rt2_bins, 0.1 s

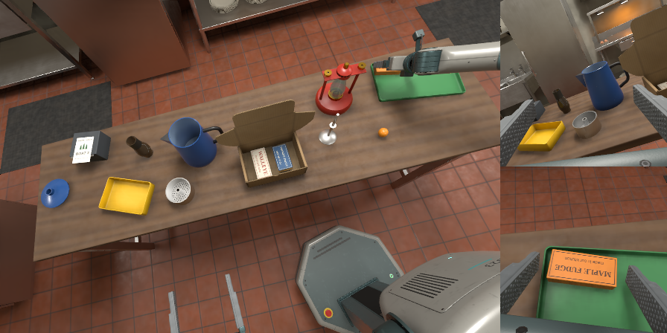R 737 -492 60, 55 -33 -77, -51 -86 0, 114. L 339 491 269, 98 -18 -7, -20 -94 -26, 128. Base. Camera 335 275 911, 33 -6 -94, -46 -88 -11

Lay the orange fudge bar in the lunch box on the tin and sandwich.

0 130 127 125 128 128 128 28 128 128 128 128 128 128 0 128 128 128
